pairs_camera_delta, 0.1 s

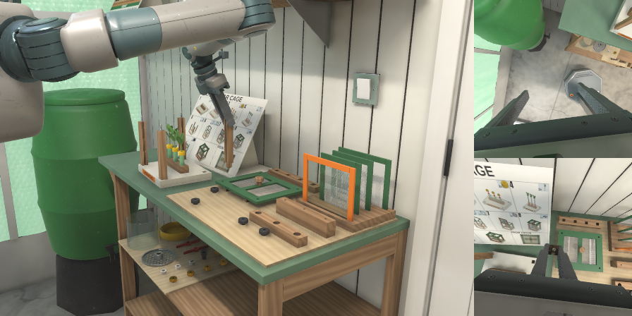R -28 -119 1364, 36 81 45, 52 22 -82, 21. L -772 -282 1471, 0 96 26, 86 14 -50, 128. Base. Camera 456, 0 -96 -26

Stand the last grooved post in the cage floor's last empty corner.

R: position x=-60 y=-6 z=+22 rotation rx=-0.1 ry=+0.4 rz=+0.6 grip=-20 | L: position x=+0 y=+0 z=+0 rotation rx=+0.1 ry=+0.0 rz=+0.0 | base forward=+0 left=+0 turn_left=+0.0
